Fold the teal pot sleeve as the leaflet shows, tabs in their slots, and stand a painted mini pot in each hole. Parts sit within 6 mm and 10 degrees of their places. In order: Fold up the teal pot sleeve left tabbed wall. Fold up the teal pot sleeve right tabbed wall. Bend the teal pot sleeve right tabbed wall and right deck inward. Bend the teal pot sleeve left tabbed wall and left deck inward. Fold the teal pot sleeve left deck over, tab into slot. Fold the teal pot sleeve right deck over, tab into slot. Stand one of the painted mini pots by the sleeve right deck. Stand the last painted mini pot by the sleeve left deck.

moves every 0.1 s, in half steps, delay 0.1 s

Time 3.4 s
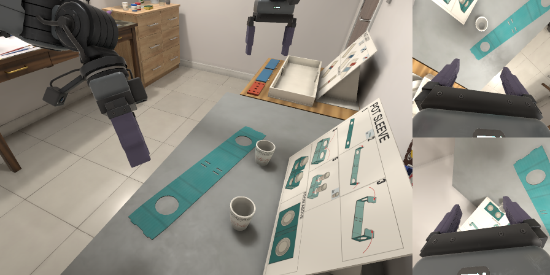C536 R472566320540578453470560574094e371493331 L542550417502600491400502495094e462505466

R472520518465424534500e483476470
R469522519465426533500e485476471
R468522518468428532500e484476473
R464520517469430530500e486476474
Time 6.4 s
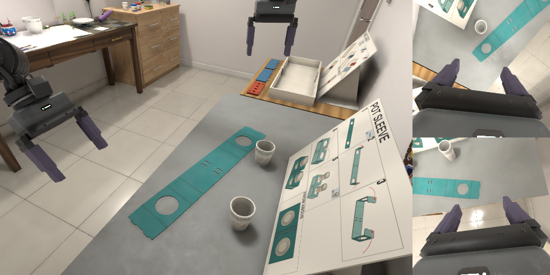C536 R440581332552582476458500409094e362473310 L542549414505599490400506507094e462505465

L503494464500538489500
L504494458499544487500
L501494454500550485500
L497494448501556483500
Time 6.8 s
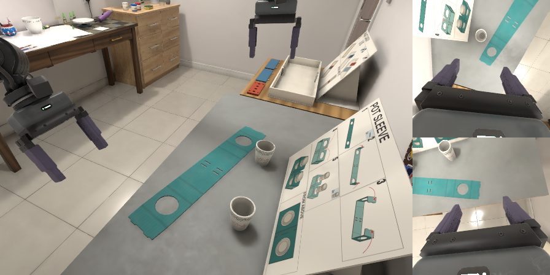C536 R440581332552582476458500409094e362473310 L543548405511599488409515538094e464504465

L495492443502560481500
L492490439503566479500
L490490436504570477500e509498495
L485492432504574476500e505498494
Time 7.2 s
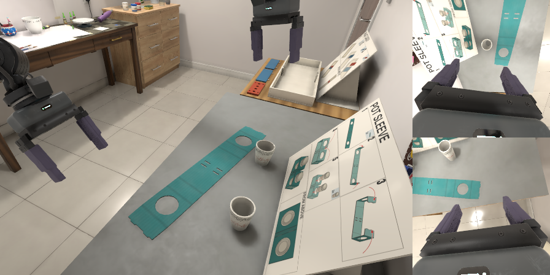C536 R440581332552582476458500409094e362473310 L542546392519597483440525576094e467504464

L478492427505580474500e509496495
L474492427507584470500e512496497
L468494426508586468500e512496497
L460496425510590469500e513496495
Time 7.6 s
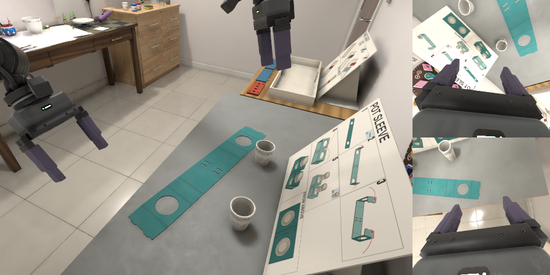C536 R440581332552582476458500409094e362473310 L537545376526593474502526596094e469503463

L454496427510592467500e513496495
L447500428510594463500e512498497
L439504431511596461500e512496497
L432506436511596461500e512496497
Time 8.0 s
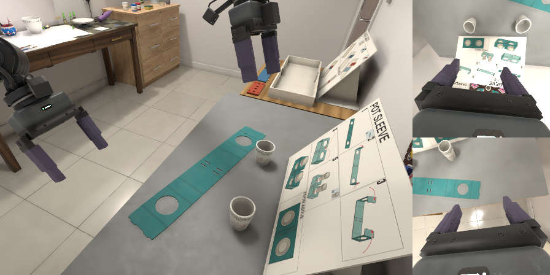C536 R440581332552582476458500409094e362473310 L526545359528588463570508571094e473502462

L430506442509596460500e514496498
L429510448508596458500e515496500
L430512455507594455500e517494501
L435512464506590452500e520494505
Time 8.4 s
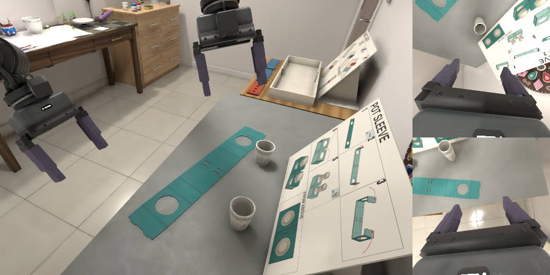C536 R440581332552582476458500409094e362473310 L510546347523583450597476505094e476501462

L438514472504586451500e520494505
L440516477504582451500e521494507
L442518483503582451500e521494507
L443518490501580450500e522494510
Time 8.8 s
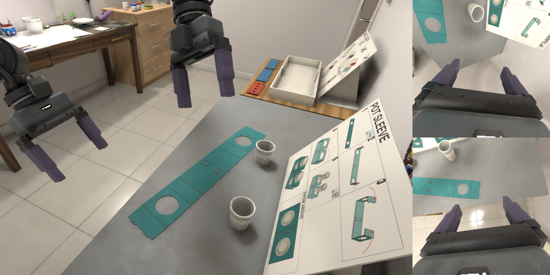C536 R440581332552582476458500409094e362473310 L497550340517578440564445447094e481499463

L442522498501578450500e522494510
L442526502501578450500e521492507
R500500500 L444530508500574452500e520492509
L448530514499572453500e520492509
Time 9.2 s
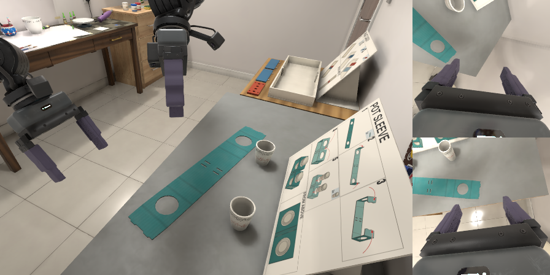C536 R440581332552582476458500409094e362473310 L484555340508574433499433426094e486498465

L449532521498570455500e519494511
L452534524496568456500e519492511
L453534527495564458500e519492511
L456532530494562460500e517492510
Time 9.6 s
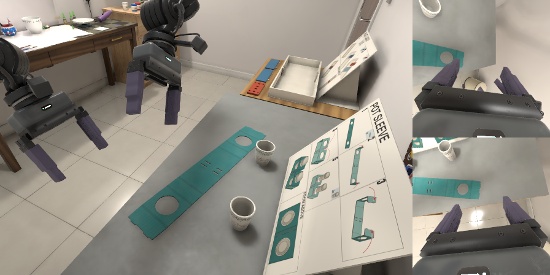C536 R440581332552582476458500409094e362473310 L472562344497571430441442444094e490496467

L460532535495558463500e517492510
L464532536494554464500e516492509
L468530536493552468500e516492509
L470528537494548471500e514492508
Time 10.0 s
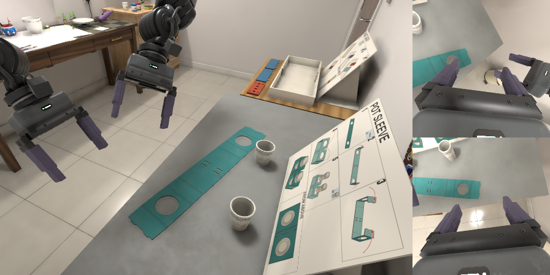C536 R440581332552582476458500409094e362473310 L464570352487571431409463480094e494494469

L475526537493544473500e512492508
L475526535493542477500e512494508
L480524535494538480500e510494507
L483520532493532481500
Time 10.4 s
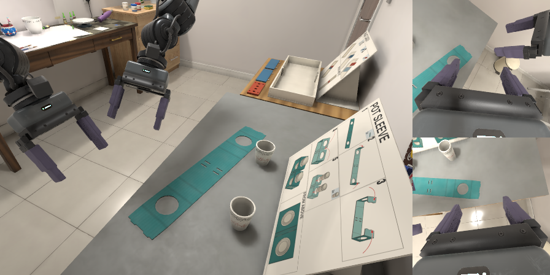C536 R440581332552582476458500409094e362473310 L458575360478571433403482513094e497493471

L485518528494528484500
L487516525495524487500
L491512520494520489500
L494510517496516489500e504500506
